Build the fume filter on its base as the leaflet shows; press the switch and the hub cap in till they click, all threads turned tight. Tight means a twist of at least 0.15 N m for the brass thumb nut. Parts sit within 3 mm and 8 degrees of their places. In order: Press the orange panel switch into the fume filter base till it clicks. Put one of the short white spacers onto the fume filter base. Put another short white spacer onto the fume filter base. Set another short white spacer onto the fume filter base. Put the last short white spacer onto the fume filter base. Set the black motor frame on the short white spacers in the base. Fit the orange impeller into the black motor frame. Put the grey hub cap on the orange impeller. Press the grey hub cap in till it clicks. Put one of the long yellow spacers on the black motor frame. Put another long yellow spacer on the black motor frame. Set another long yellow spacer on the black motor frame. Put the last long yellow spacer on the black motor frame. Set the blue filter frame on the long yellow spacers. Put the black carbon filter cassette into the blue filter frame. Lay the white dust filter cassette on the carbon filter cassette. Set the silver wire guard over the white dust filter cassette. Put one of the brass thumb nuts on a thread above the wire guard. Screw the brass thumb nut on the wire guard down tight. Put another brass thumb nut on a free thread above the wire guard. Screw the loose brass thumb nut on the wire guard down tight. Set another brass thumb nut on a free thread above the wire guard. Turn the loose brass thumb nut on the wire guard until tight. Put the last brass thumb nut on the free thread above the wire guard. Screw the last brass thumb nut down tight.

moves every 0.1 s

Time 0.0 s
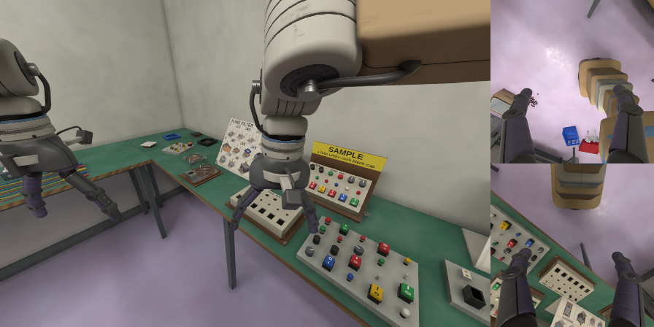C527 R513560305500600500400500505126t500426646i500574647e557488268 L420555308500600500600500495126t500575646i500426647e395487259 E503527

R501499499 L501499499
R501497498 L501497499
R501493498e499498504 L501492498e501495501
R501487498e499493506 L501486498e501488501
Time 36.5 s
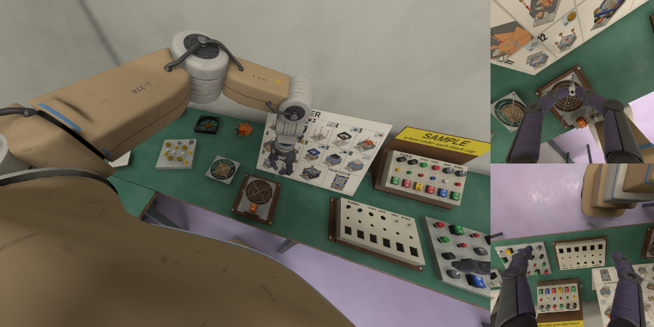C554 R609582245500600500412500547126t500426646i500574647e626502196 L530628333505600504566500425008t500512645i500488646e478535328 E528555

L501507499
hold
hold
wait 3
L497499499
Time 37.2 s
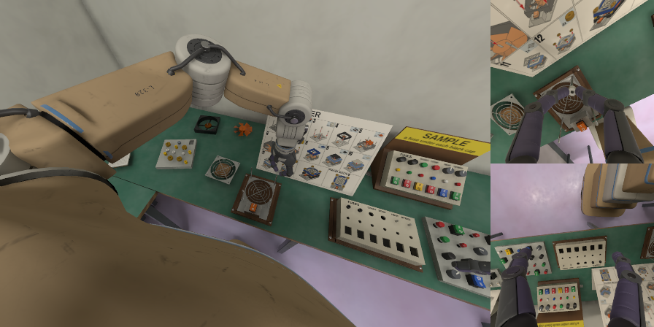C554 R609582245500600500412500547126t500426646i500574647e626502195 L531630333505600505565500424008t500512645i500488646e479537328 E528555

hold
L497499500
hold
hold
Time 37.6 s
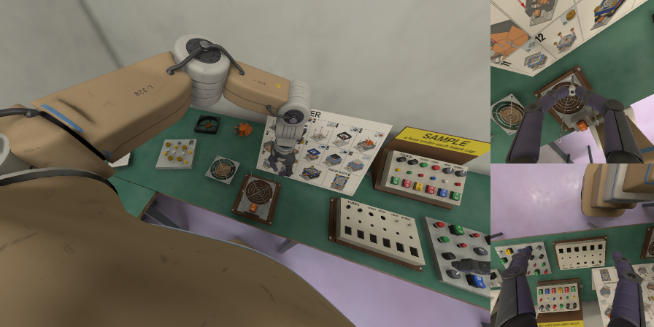C554 R609582245500600500412500547126t500426646i500574647e626502195 L531630333505600505565500424008t500512645i500488646e478537328 E528555

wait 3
L498500499
L498502498
L498504497499500500500
L498504498
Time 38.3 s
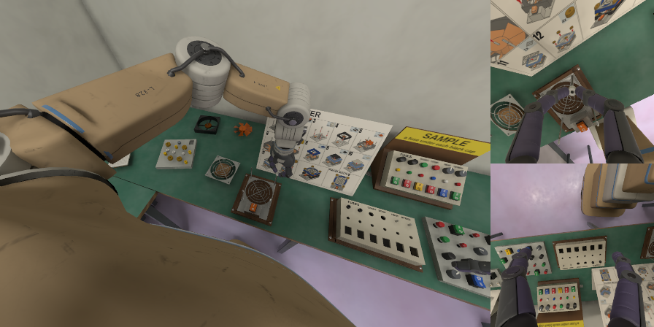C554 R609582245500600500412500547126t500426646i500574647e626502195 L531631333505600504565500424008t500512645i500488646e478537328 E528555

L498504499500500500500
L498504499
L499504499
L499504499
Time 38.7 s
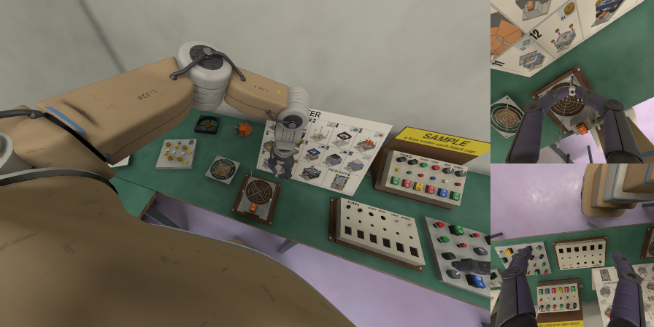C554 R609582245500600500412500547126t500426646i500574647e626502195 L531633333505600504565500424008t500512645i500488646e479539327 E528555

L498503500
L498501500
hold
hold
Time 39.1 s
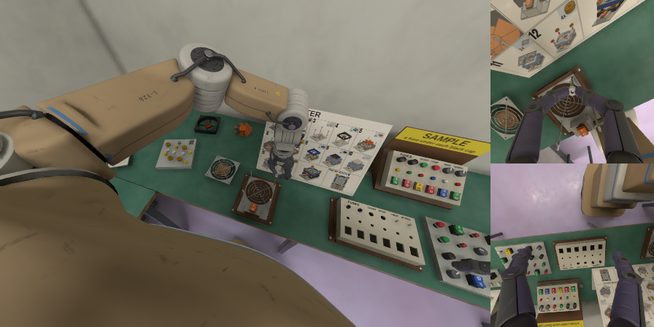C554 R609582245500600500412500547126t500426646i500574647e626502195 L531634333505600504565500424008t500512645i500488646e479540327 E528555

L498511499
L498523499
L498532499
L499533499t500493497i500511495
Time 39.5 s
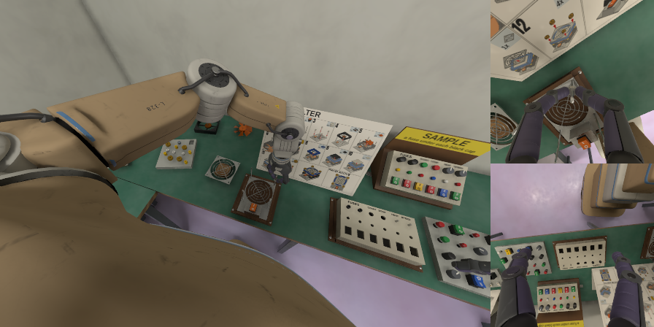C554 R609582245500600500412500547126t500426646i500574647e626502195 L530644333505600504565500424008t500512645i500488646e480545326 E528555

L498528499t500498499i500504499
L498521499t500501500i500499500
L498510499t500503500i500497500
Lt500504500i500495500
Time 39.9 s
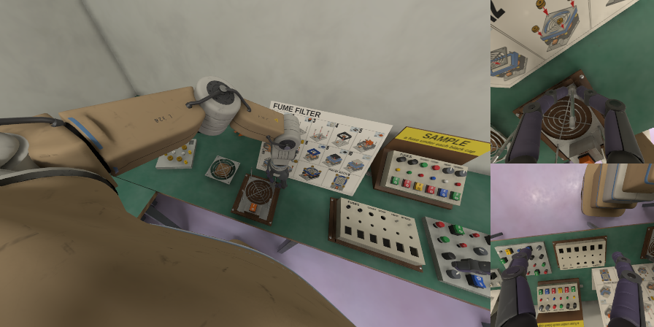C554 R609582245500600500412500547126t500426646i500574647e626502195 L530652333505600504565500424013t500515646i500486646e482552323 E528555

L499499499
Lt500503500
Li500498500
L498497500
L498492500
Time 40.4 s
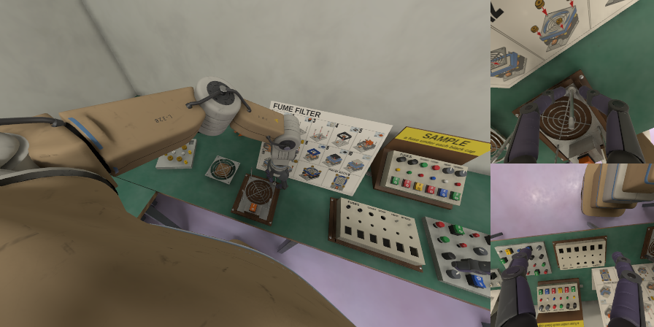C554 R609582245500600500412500547126t500426646i500574647e626502195 L530652333505600504565500424020t500519646i500482646e482552323 E528555

L498485499t500501500
L498473499
L498462500
L496454501500499500500
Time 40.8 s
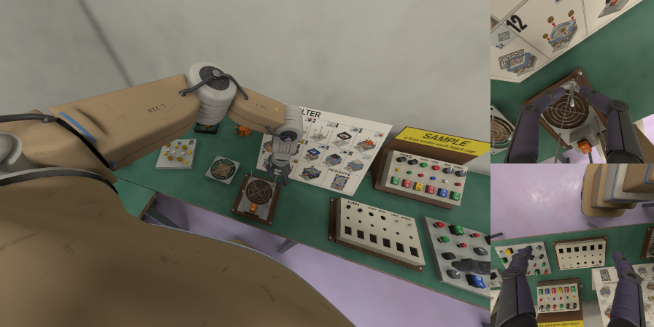C554 R609582245500600500412500547126t500426646i500574647e626502195 L530642333505600505565500424021t500520646i500482646e480545326 E528555

L492452501499497500500
L484455504499494500500
L475463508499491501500
Re501500502 L462476513499486501500e468482516
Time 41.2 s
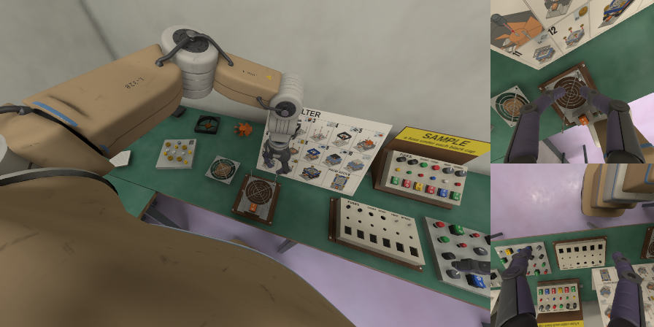C554 R609582245500600500412500547126t500426646i500574647e626502196 L526626334505600505569500428021t500520646i500482646e472533332 E528555

L451487517498482500500e458487517
L443499520498479500500e451496517
L437506521498477500500e446503514
L435509522498476500500
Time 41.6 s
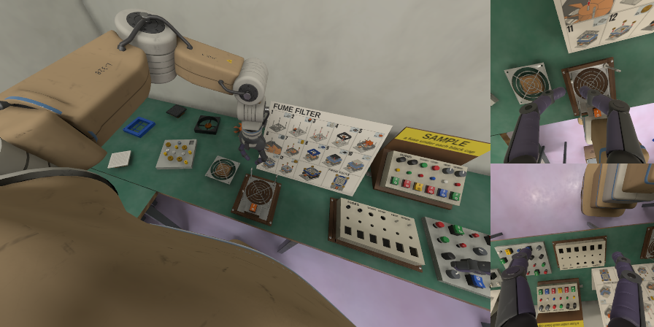C554 R609582245500600500412500547126t500426646i500574647e626503195 L503624343504600504588498453021t500520646i500482646e451531339 E528555

L435510522498476501500
L434510522498475501500
L435510522498475501500
L435510522499476500500
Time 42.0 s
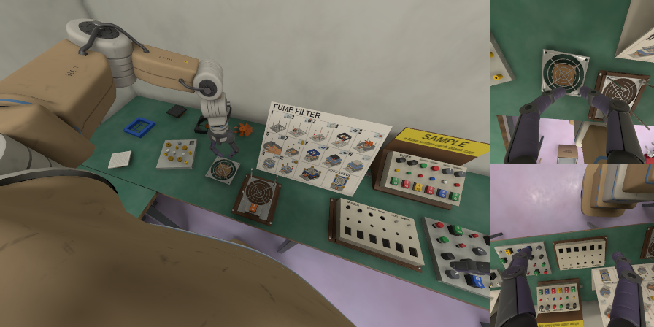C554 R609583245500600500412500547126t500426646i500574647e627503195 L477629352503600502599498486021t500520646i500482646e428534340 E528555

L436510522499476500500
L435510523499475501500
L435510523499475501500
L435510522500476501500
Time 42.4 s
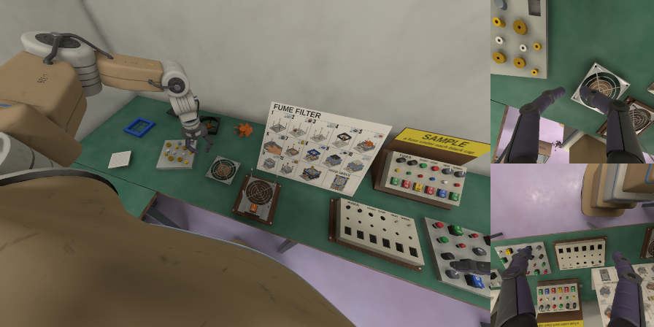C554 R609583245500600500412500547126t500426646i500574647e627503195 L450633362502600501598498522021t500520646i500482646e410537335 E528555

L437509521500476501500
L439510520499477501500
L446510519500479501500
L454511516500483501500
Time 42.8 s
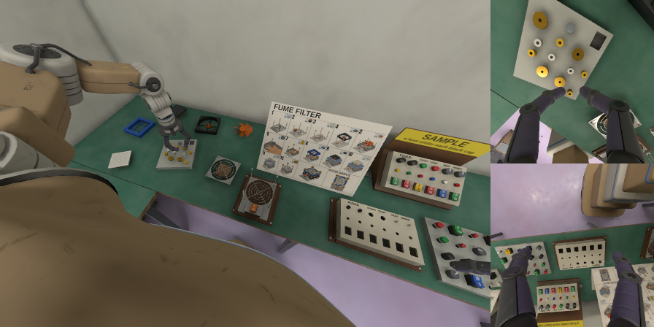C554 R610582246500600500412500547126t500426646i500574647e627503195 L426638371501600500585499552021t500520646i500482646e402540331 E528555

L463511512500486501500
L474512508500490501500
L485512505501494501500
L493510502501497501500
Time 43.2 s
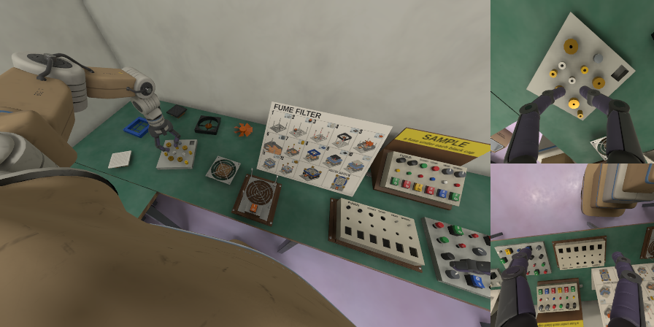C554 R610582246500600500412500547126t500426646i500574647e627503195 L414644375500600499576500564021t500520646i500482646e404544331 E528555

L497507500
hold
hold
hold
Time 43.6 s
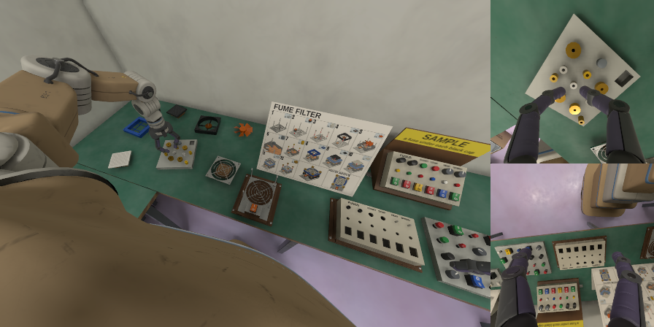C554 R610582245500600500412500547126t500426646i500574647e627503195 L413646376500600500576500565021t500520646i500482646e404545331 E528555

hold
L501499498
L502498498
L502498498
hold
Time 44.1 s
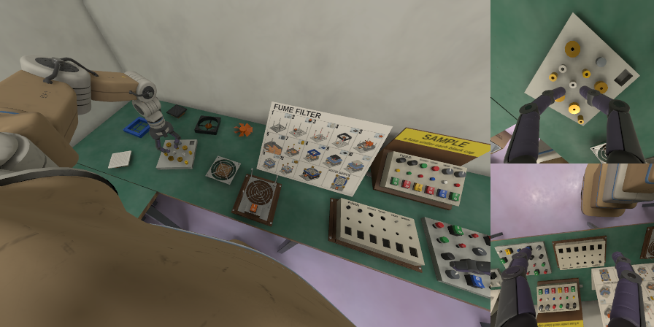C554 R610582246500600500412500547126t500426646i500574647e627503195 L413646376500600500576500565021t500520646i500482646e404545331 E528555

hold
L501504499
L501510499500500499500
L501512499
L500510499t500496500i500504500
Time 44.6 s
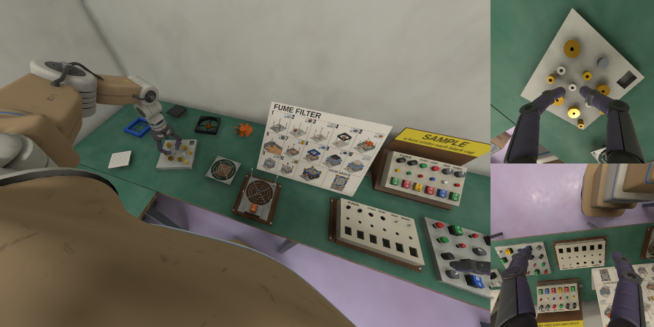C554 R610582246500600500412500547126t500426646i500574647e627503196 L414649376500600500576500565021t500520646i500482646e406547331 E528555

L500508499
L500505499t500496500i500504500
Lt500496500i500505500
Lt500496500
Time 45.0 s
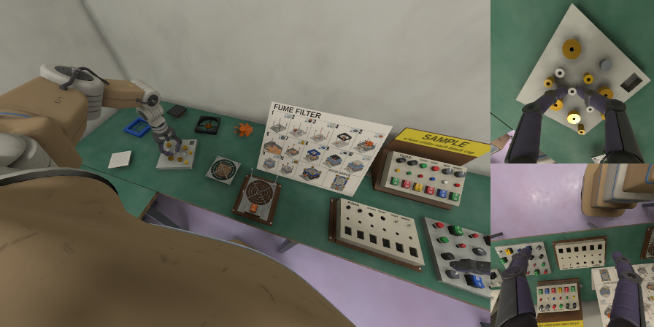C554 R610582245500600500412500547126t500426646i500574647e627503195 L414652376500600500576500565013t500515646i500485646e407549332 E528555

Lt500501500i500500501
Lt500497499i500506498
Lt500493497i500512495
Lt500489496i500516493
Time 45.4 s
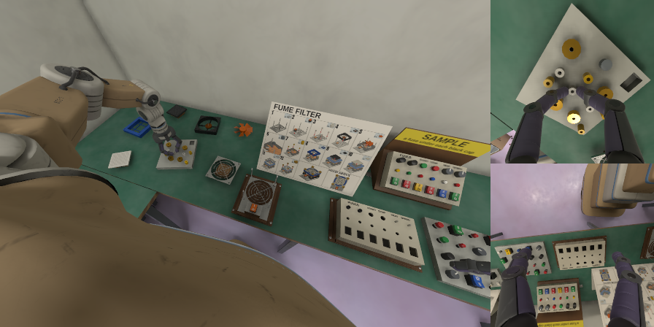C554 R610583246500600500412500547126t500426646i500574647e627503196 L414652376500600500576500565011t500514646i500487646e407549332 E528555

L500499498i500514494
Lt500489496i500514494
L500496498t500490496
L500491498
